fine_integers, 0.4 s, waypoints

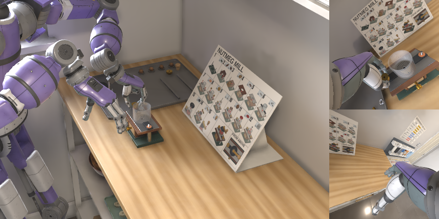R 457 -154 316, 0 0 -100, 100 0 0, 96, tips 15 -12 123, 21 106 124, 4 106 125, -13 107 122. L 346 284 93, 0 0 -100, -75 -66 0, 21, tips 15 -29 124, 24 -65 125, 6 -65 125, -10 -40 60. Base. Camera 1050 -1220 1120, -31 79 -54, 93 36 0
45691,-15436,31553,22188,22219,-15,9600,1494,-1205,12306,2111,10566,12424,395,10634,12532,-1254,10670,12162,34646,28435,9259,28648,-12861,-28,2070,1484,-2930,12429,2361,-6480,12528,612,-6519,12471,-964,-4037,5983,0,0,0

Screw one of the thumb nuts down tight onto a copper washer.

45731,-15449,31527,22181,22201,3,9600,1492,-1200,12307,2113,10562,12425,393,10631,12533,-1256,10666,12164,34759,28449,9359,24013,-20346,-8,2012,1484,-2813,12415,2340,-6553,12488,604,-6585,12443,-964,-4039,5985,7,-13,-1
